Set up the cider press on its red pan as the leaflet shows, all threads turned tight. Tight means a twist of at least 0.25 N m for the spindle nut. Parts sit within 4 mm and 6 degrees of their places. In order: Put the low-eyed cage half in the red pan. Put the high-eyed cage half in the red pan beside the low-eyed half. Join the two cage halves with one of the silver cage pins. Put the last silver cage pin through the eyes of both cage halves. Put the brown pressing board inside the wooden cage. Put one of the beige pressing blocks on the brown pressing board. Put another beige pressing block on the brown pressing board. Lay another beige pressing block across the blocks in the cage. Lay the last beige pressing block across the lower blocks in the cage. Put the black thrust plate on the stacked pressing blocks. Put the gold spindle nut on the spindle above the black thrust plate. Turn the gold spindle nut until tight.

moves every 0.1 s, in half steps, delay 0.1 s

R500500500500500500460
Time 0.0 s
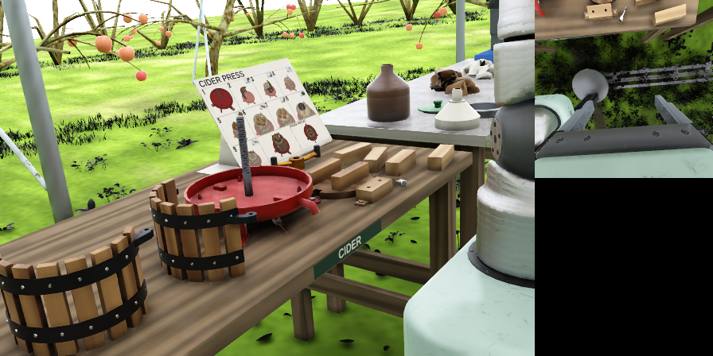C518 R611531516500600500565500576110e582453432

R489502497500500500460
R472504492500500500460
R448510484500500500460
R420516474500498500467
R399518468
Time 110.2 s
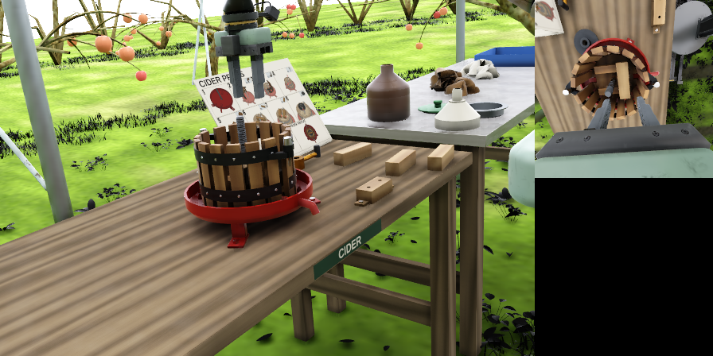C518 R486544525500600499576500435046e576474534

R530514521
R551524540500498500500
R570534552
R584540563500498500500
R590540567500496500500
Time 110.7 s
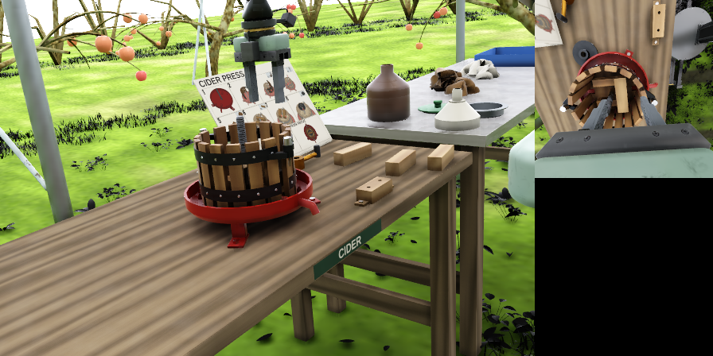C518 R497550533500600499577500436058e585471541

R591542569
R591544569500498500500
R592544568500496500500
R593544570
R593544570499498498500
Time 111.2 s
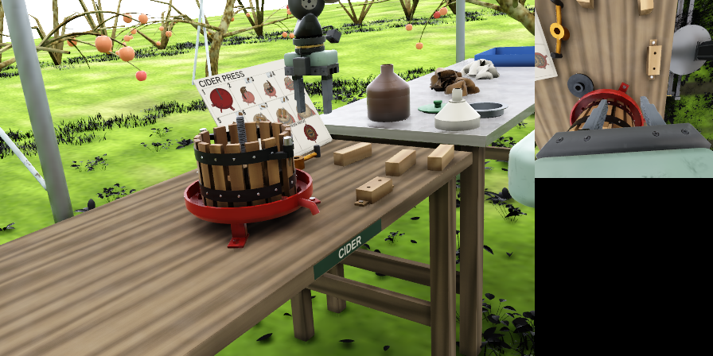C518 R525563554499600499579500439058e611468553

R592544568
R592542568500496500500
R591542569
R591544569502498499500
R591544569502498499500
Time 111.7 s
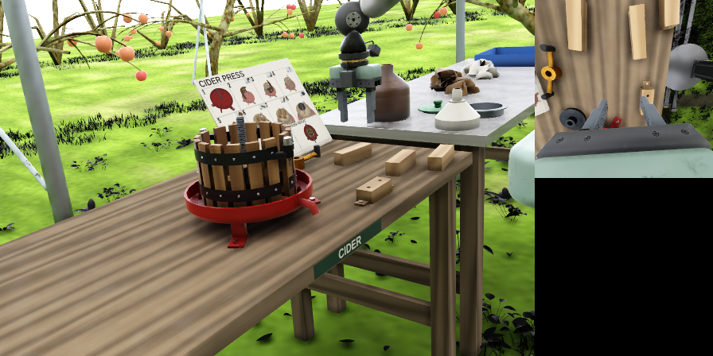C518 R549574571499600499580500441058e627470559

R591544569500498500500
R589542565500496500500
R576536557
R562528547
R542520532
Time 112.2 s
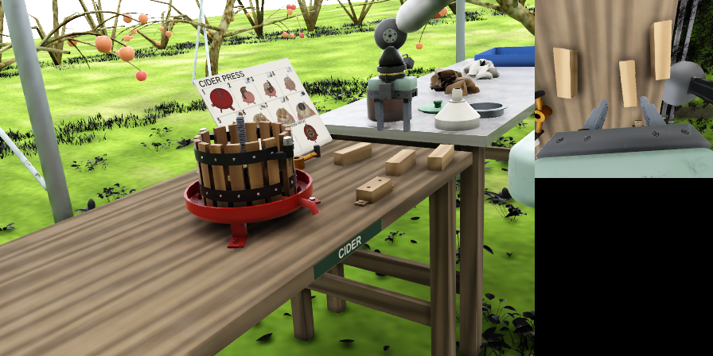C518 R573586589499600500582500443058e643476563

R526512521499498498500
R512508511
R506504504
R503500501
hold
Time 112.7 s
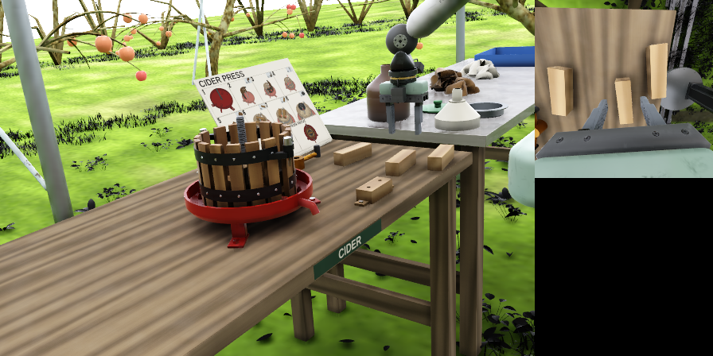C518 R580589595500600499583499444058e647479564

R500500500
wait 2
R500514500
R499528503503500501500
R499542503
R500552500
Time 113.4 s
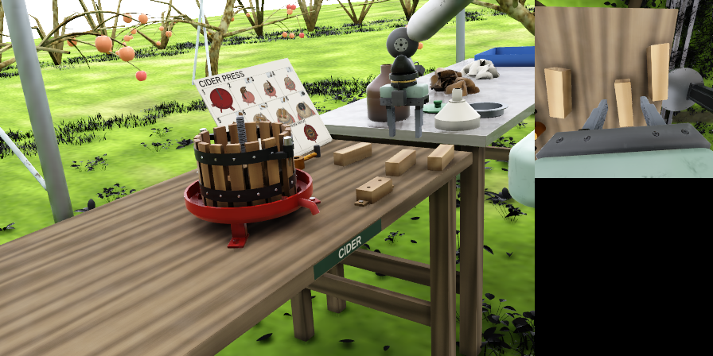C518 R580592595500600500583500443058e647481565

R498552501
R500544500
R500534500
R500524500
R500514500
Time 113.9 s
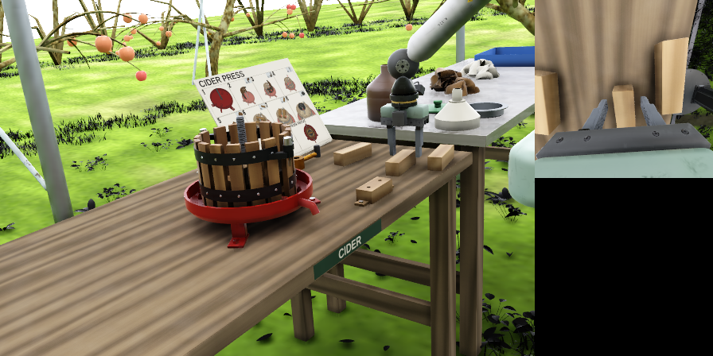C518 R580605595500600500583500444058e644488568

hold
hold
R500500500500500500460
R500500500500500500460
R500500500500500500460
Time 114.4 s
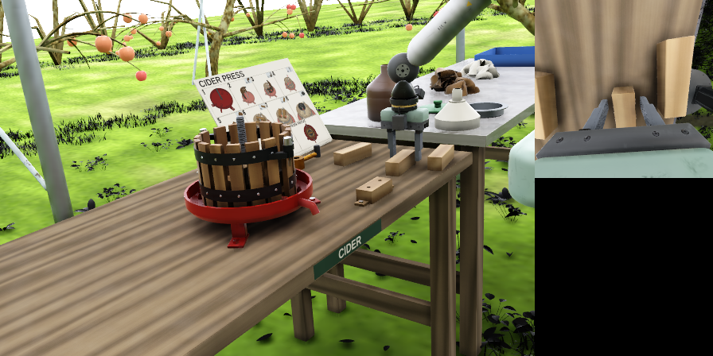C518 R580607595500600500583501444042e643489569

R500500500500500500490
R500500500500500500490
R500500500500500500490
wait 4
R500480500
R496458499
R472442499
R445434499500502500500
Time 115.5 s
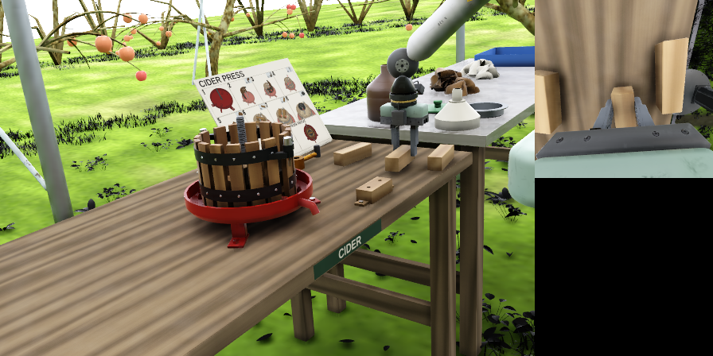C518 R579602595500600501583501444035e644486567

R418428502
R401424501500502500500
R393424502
R392424500500502500500
R394424499500504500500
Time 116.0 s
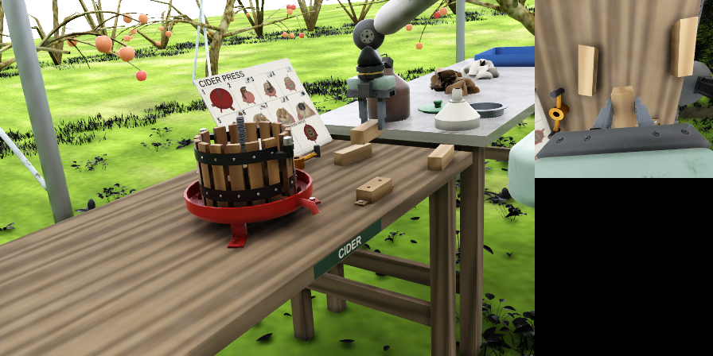C518 R557582595500600501582500442035e631481565

R394424499
R395426501500502500500
R394428498
R394436479501502502500
R395446457501504502500
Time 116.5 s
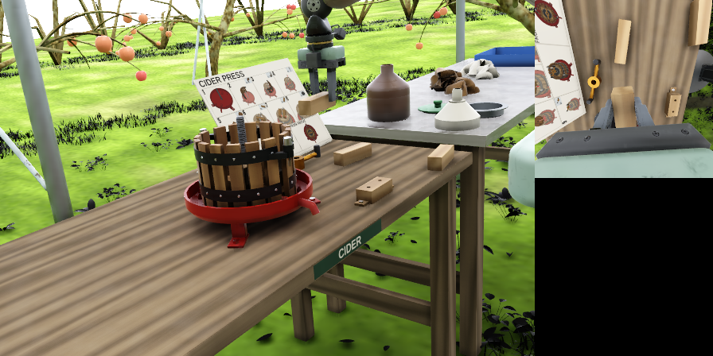C518 R527561595500600500580500440035e608482561

R403468431500504500500
R413490411
R422502400500502500500
R427506394501504502500
R426506392501504502500
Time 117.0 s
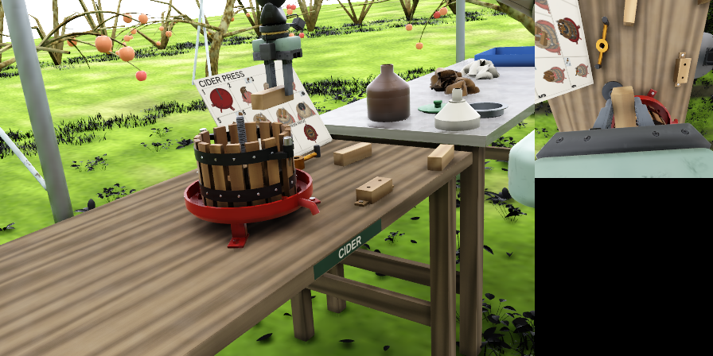C518 R501554575500600500578500438035e587484551

R427504396
R435506408500502500500
R447504423
R463502447500502500500
R477502468
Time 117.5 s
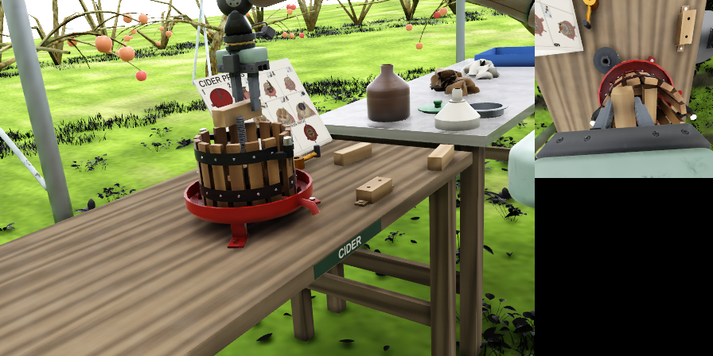C518 R481555547500600501577501436035e570487538

R488500483
R495500491
hold
R500500500498500501500
hold
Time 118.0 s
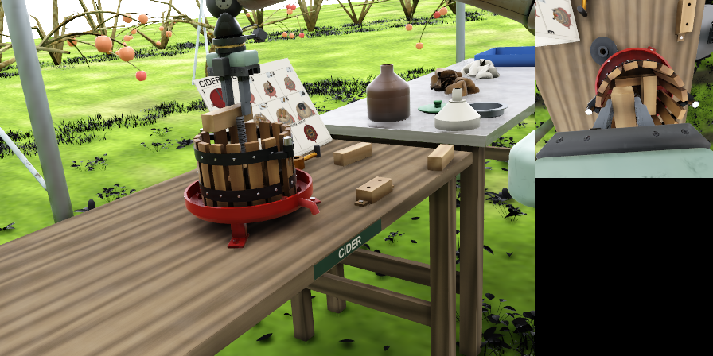C518 R479556543500600501576500435035e569488536

hold
hold
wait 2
R499518498502502499500
R499540498
R499562498
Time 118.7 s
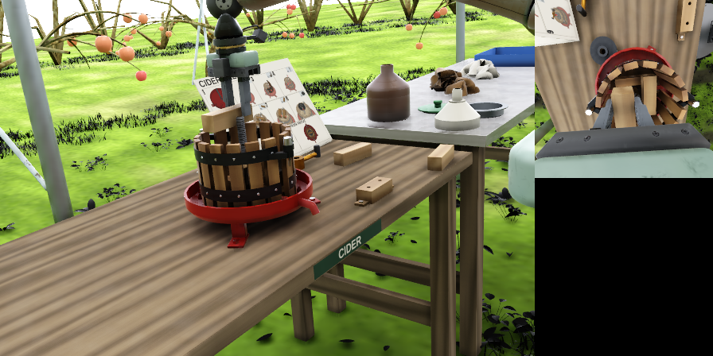C518 R479557543500600501576500435035e569488536

R500578500
R500578500
R500570500
R500550500
R499534498
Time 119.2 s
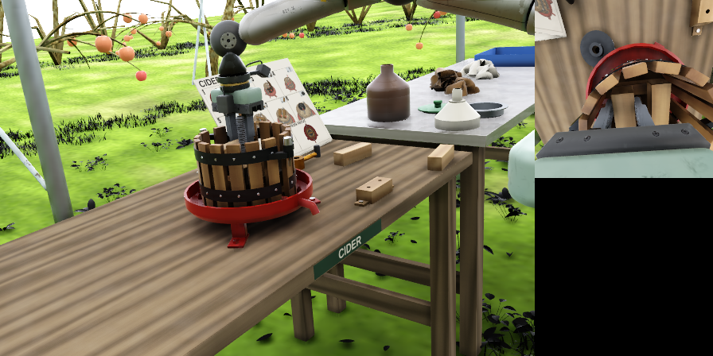C518 R479577543500600501576500435035e567497539

R499518498
R500506500502502499510
R500500500500500500505
hold
hold
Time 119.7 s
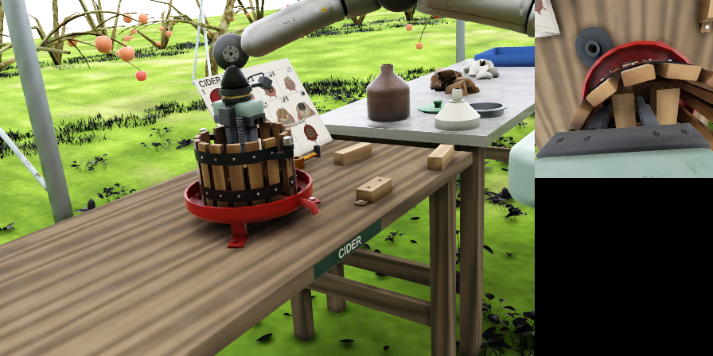C518 R479582543500600500576500435040e566499539

hold
hold
R500480500
R500458500
R500430500
R500410500
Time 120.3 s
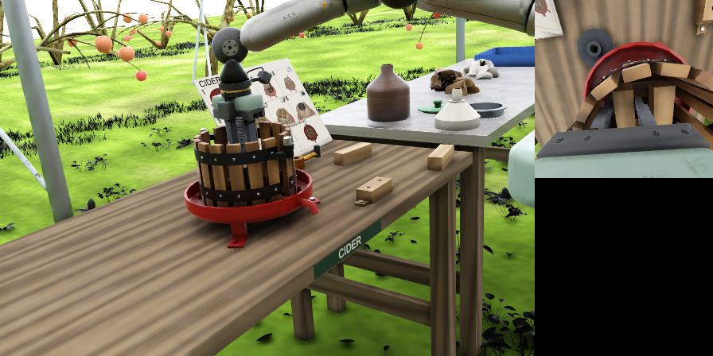C518 R479577543500600501576500435040e567497539

R503408501
R507422508500502500518
R523452526
R542482545500502500500
R561502568500504500500
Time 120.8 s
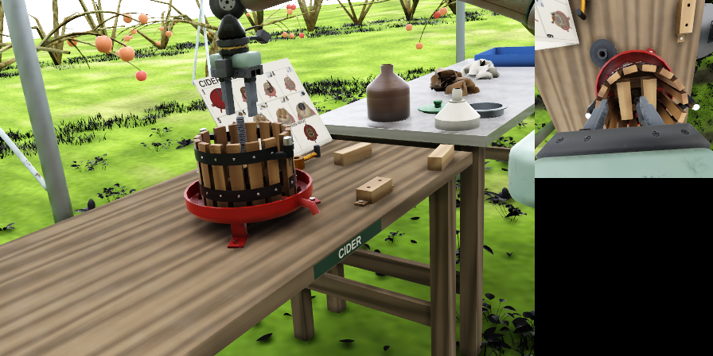C518 R482556545500600501575501434058e571487539

R576512582499504498500
R582514588500504500500
R584516588500506500500
R584516588500506500500
R582520588500504500500
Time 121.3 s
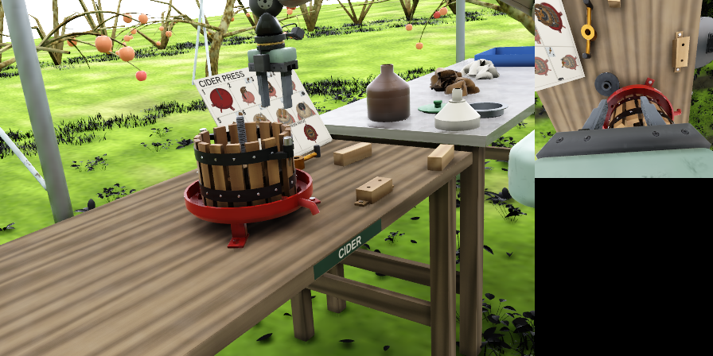C518 R502559567500600501572501431058e589482551

R582526588500504500500
R582536587499506498500
R579544583500506500500
R576550582500504500500
R576552582500504500500
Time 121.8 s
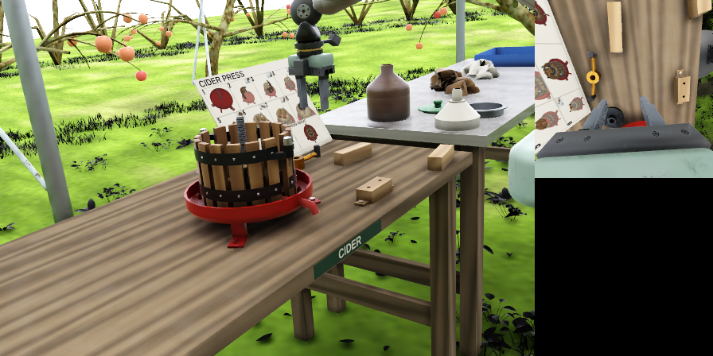C518 R525567592500600501569501428058e607484561

R576554582500504500500
R575554580500504500500
R572552577500504500500
R563546568500504500500
R552536554500504500500
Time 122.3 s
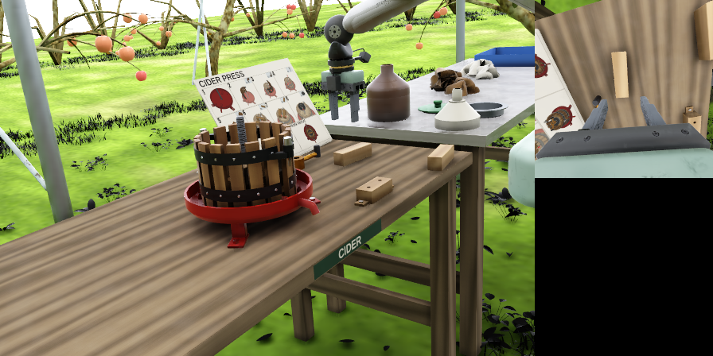C518 R546582614500600500566500425058e619494569

R535526537
R521516525
R510508511
R506504504
hold
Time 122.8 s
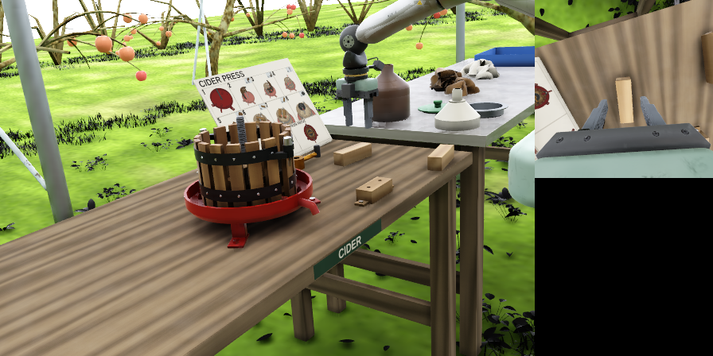C518 R555589624500600500565500424058e622500571

hold
hold
hold
hold
R499512503
R499528503
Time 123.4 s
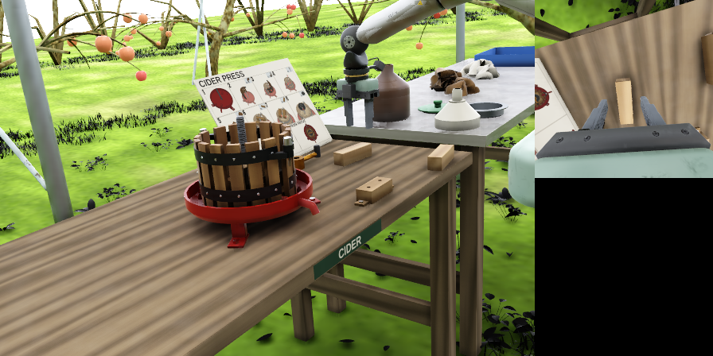C518 R555589624500600500565500424058e622500571

R500544500
R499552498
R500552500
R500546500
R502534499
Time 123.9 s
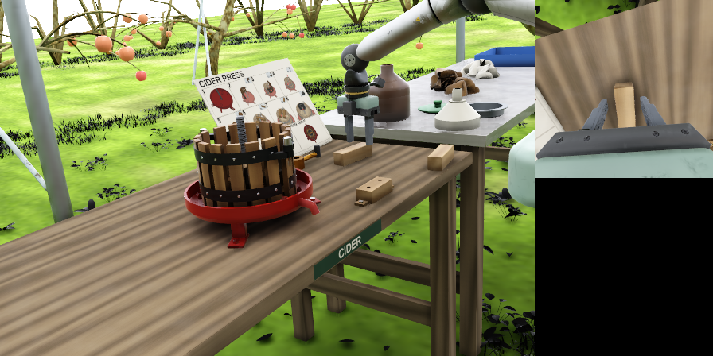C518 R555602624500600500565500424058e621507572

R500526500
R500514500
R500504500
hold
R500500500500502500460
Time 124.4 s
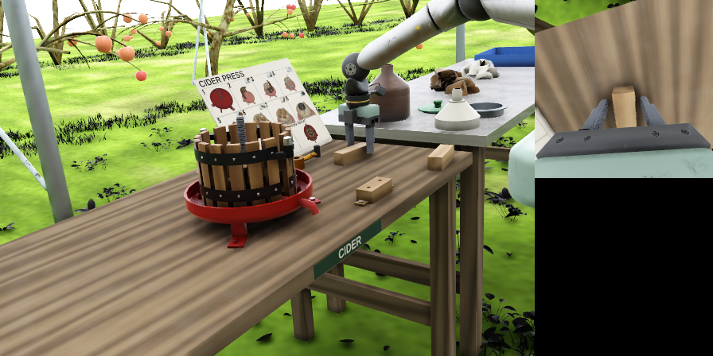C518 R555606624500600500565500424058e620510573

R500500500500502500460
R500500500500500500461
hold
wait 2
R500482500
R497464497500498500500
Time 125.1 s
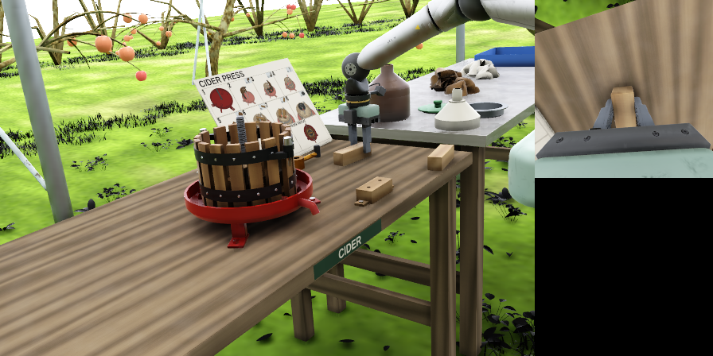C518 R555606624500600500564500424035e620510573

R487448485500492500500
R473436471500482500500
R457428453500470500500
R442424439500462500500
R435424433500460500500
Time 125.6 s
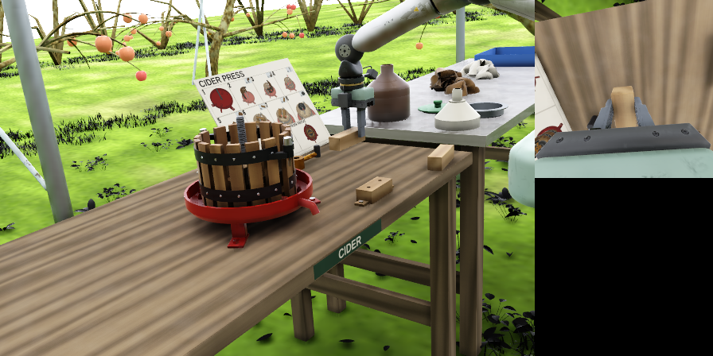C518 R549591618500600501574501433035e620500571

R437424430498460501500
R437422432498458501500
R437422432500458500500
R437424432499460498500
R435426431499458498500
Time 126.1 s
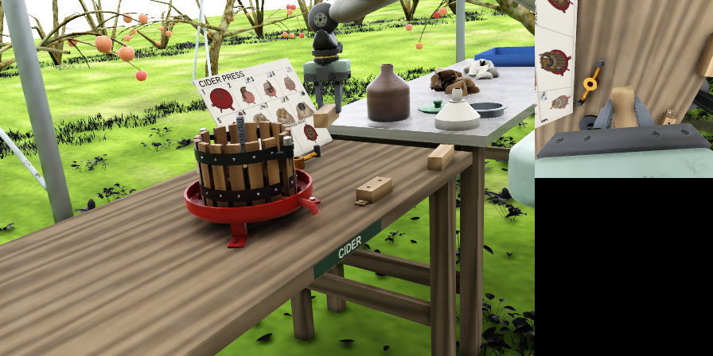C518 R532570599499600501595501468035e613488565

R431434426500454500500
R427448421498452501500
R422468418498450501500
R419486415500448500500
R418498413500446500500
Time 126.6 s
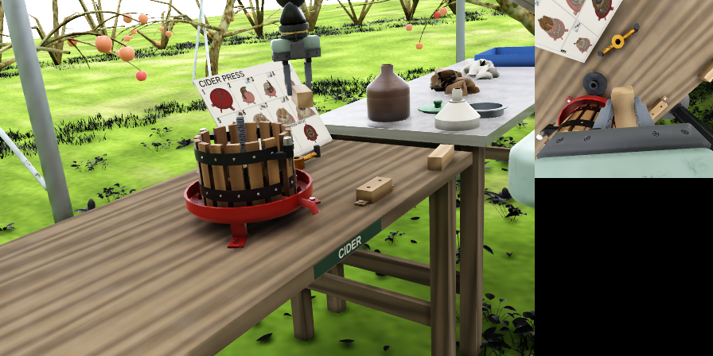C518 R512554578500600500599500513035e599484558

R418504412500446500500
R418506413500448500500
R421506417500448500500
R434506427500456500500
R447504442500466500500
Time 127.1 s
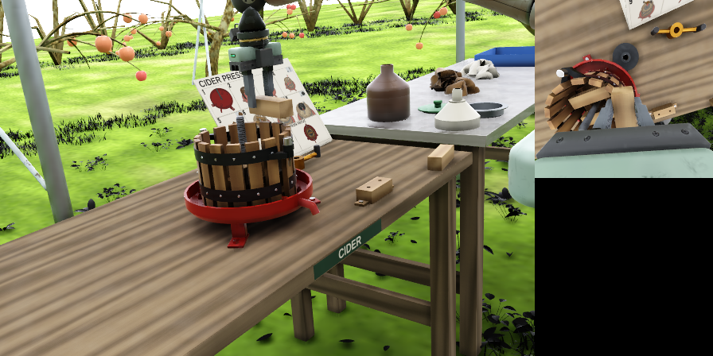C518 R489555553500600500580500560035e579490548

R464502461499476503500
R477502476499484503500
R488500489500492500500
R494500494
hold
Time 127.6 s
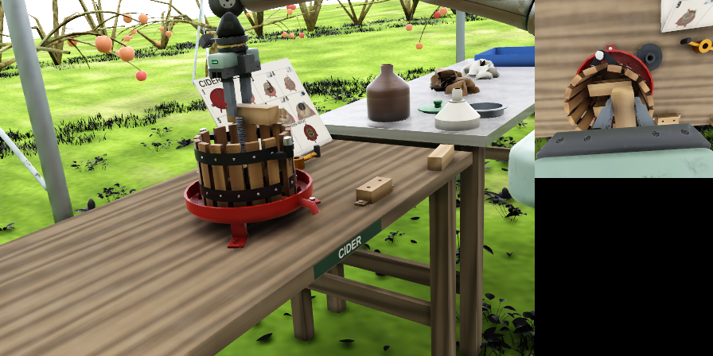C518 R480555543500600500565500576035e570494541

R500498500500500500500
hold
hold
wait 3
R502520499
R502542499
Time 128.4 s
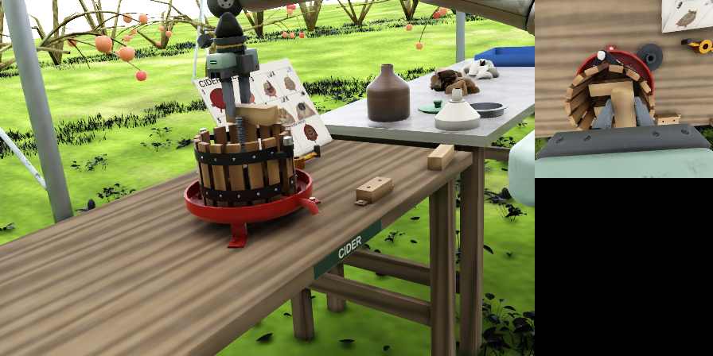C518 R479557543500600500565500576035e570494541

R500560500
R502564499
R500554500
R500536500
R500516500
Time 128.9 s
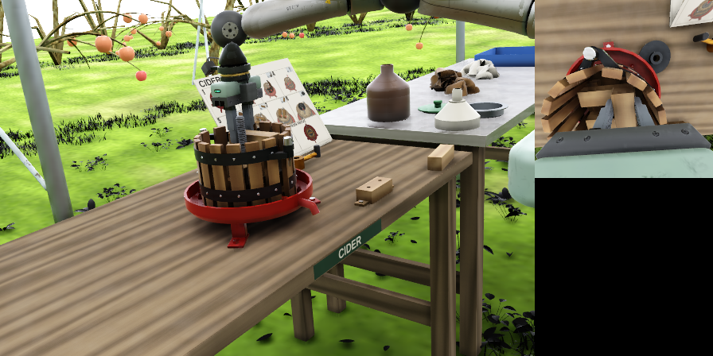C518 R479571543500600500565500576035e569500543

R500504500500500500511
hold
hold
hold
hold
hold
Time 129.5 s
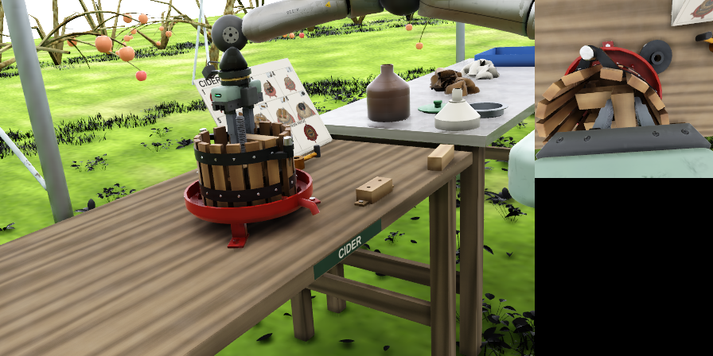C518 R479572543500600500565500576047e569501543

hold
hold
R500484500
R500464500
R502438499
R504418499
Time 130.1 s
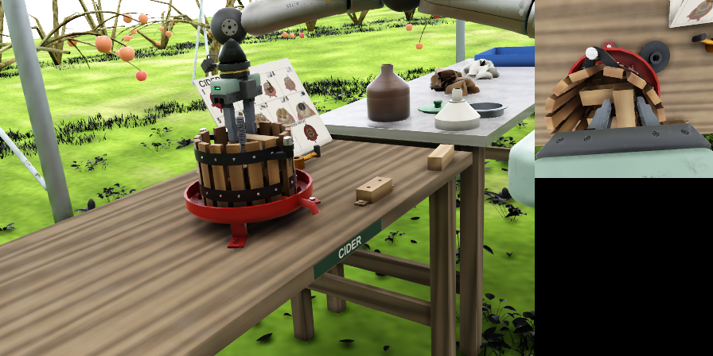C518 R480567543500600500565500576046e569499543

R519410494
R537414485
R562424477
R578436468
R578450470
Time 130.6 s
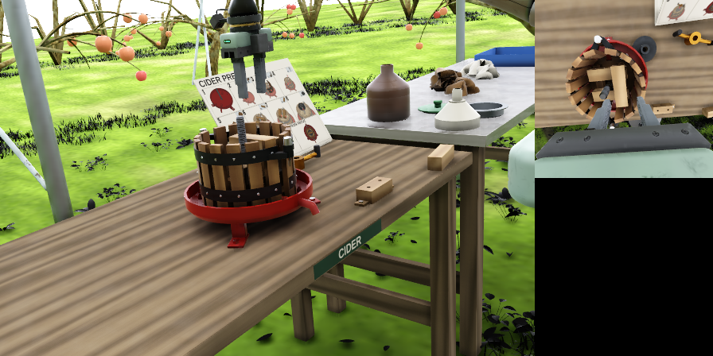C518 R490544539499600501565500576046e578485544

R569462473
R550474479
R534482487
R515492493
hold
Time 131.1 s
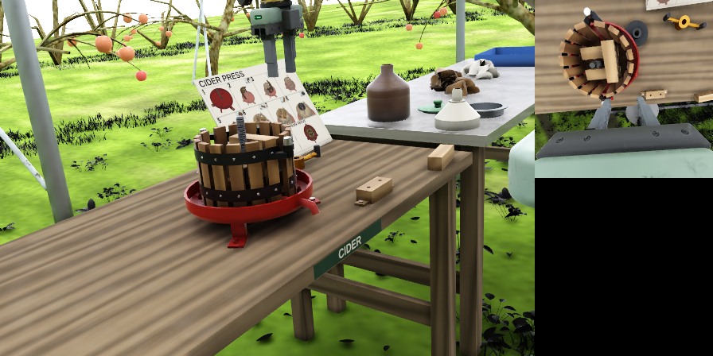C518 R505536533499600501565500576046e593473548

hold
hold
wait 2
R497498499503500501500e501488491
R495496497506498504500e503482489
R492492494507496508500
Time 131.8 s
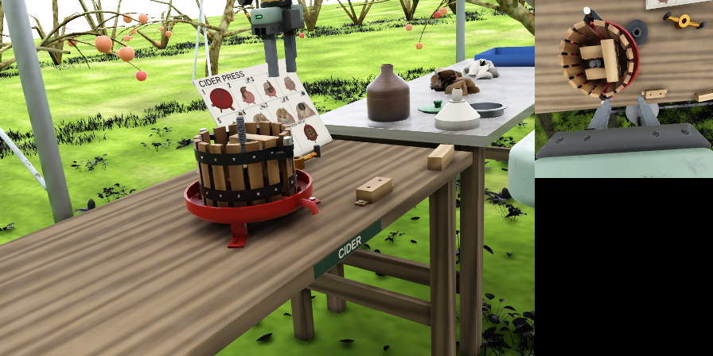C518 R504536533500600501565500576046e594471547

R490490495507496508500e505476484
R485486492510496511500e506466473
R484482489513494515500e507462470
R482480491515492514500e510460467
R482476489516492516500e510456461
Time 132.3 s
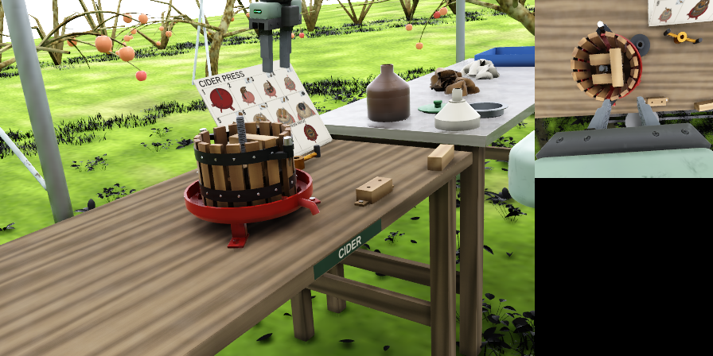C518 R501532531489599510562499579046e595464542

R480474485518490517500e515452457
R482470485519488519500e518450452
R482466485520486521500e522448446
R482462485520484523500e527448441
R484458482520484523500e531448435
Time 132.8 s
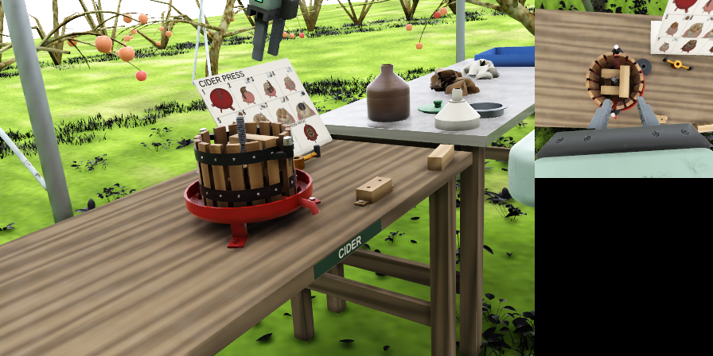C518 R496524527471592525553494584046e600450529

R485456482522484527500e533450430
R480452490522488535500e537454428
R474458504514496542500
R470474510499502542500
R472490510489504537500e509492491
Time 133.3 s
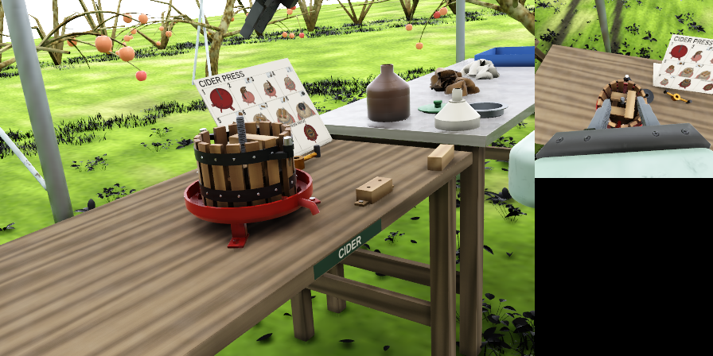C518 R490512524442573536546493589046e608438511

R475500502484500533500e504498501
R479506494478498528500
R483508487472494524500
R483506480471490520500e501500502
R485506480471486514500e496502499
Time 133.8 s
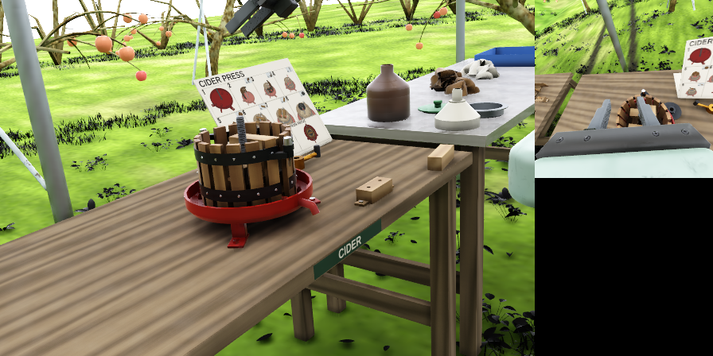C518 R484512524422558524543522587046e610437511

R485506475471484508500e492504503
R489510480470482499500e489506506
R496520480472480491500e483508506
R504532480478476480500e474510504
R509544482486474471500e465512501
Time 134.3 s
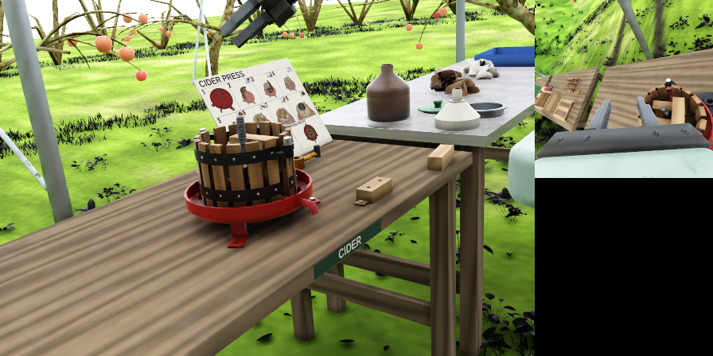C518 R481515518419558495529548583046e607438511

R516550490495474466500
R523552501502476461500
R531550511505480458500
R538546519509484457500
R543540528513490458500
